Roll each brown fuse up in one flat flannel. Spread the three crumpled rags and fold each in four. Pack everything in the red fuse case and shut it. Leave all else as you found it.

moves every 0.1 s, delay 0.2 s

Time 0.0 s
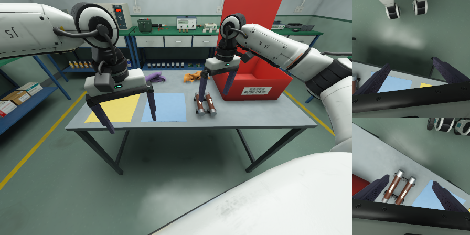C546 R542581363500600500408500461128e596533314 L462574314500600500408500461128e407504262 E477546

hold
B500500505
B500500519
R499500500 L499500500 B500500537
R498500500 B500500551
R498500500 B500500559
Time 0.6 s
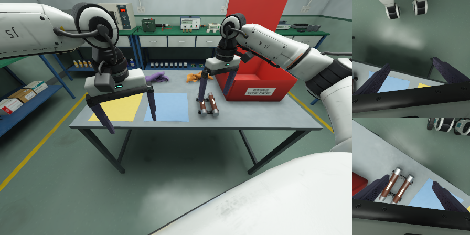C546 R542581363500600500408500461128e595533314 L462574314500600500408500461128e407504262 E477546

L499500499 B500500561
B500500556
L500500500 B500500544
B500500528
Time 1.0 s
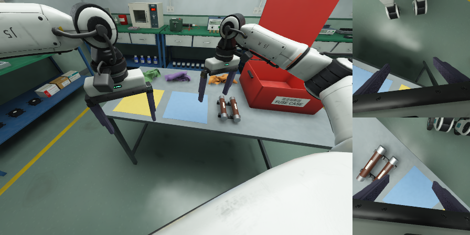C546 R542581363500600500408500461128e595533314 L461574314500600501408501460128e407504262 E477546

B501500511
R502500500 L502500501 B506500501
B515500498
B525500499
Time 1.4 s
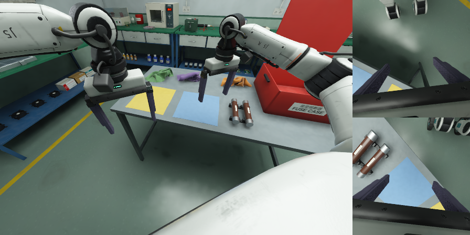C546 R542581363500600500408500461128e595533314 L462574315500600501408501461128e407504263 E477546

B535500500
B544500501
B551500500
B557500500
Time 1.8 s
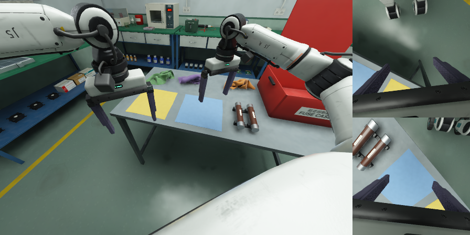C546 R542581363500600500408500461128e595533314 L462574315500600501408500461128e407504263 E477546

L500500500 B562500500
B565500500
B566500500
B566500500
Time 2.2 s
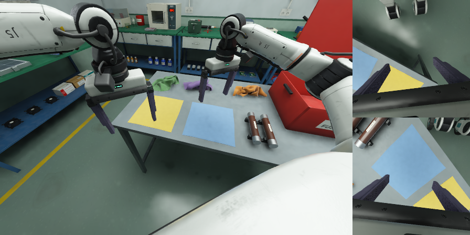C546 R542581363500600500408500461128e596533314 L462574314500600500408500460128e407504262 E477546

B565500500
B562500499
B558500499
B552500500
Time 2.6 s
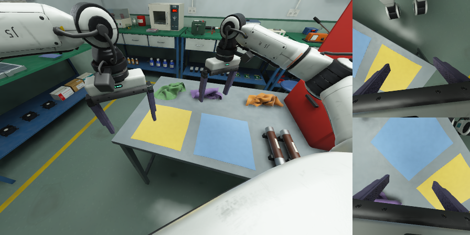C547 R542581363500600500408500461128e596533314 L462574314500600500408500460128e407504262 E477546

B545500500
B537500500
B527500500
B518500500
